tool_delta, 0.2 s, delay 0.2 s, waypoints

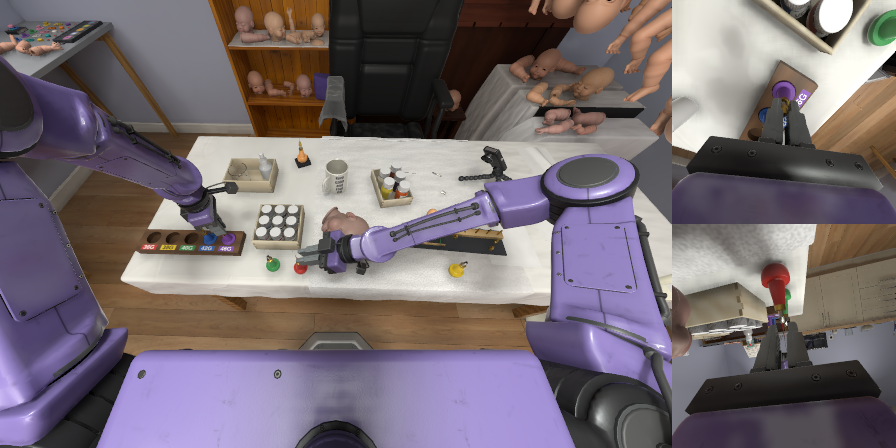R -88 555 243, -86 50 8, -9 0 -100, 14. L -340 561 334, 0 100 0, 32 0 -95, 10. Base. Head 0 58. Camera 652, 0 85 53, 100 0 0

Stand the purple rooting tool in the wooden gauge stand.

R518482411499513499500 L500500505500501617490 B500500500 E500499
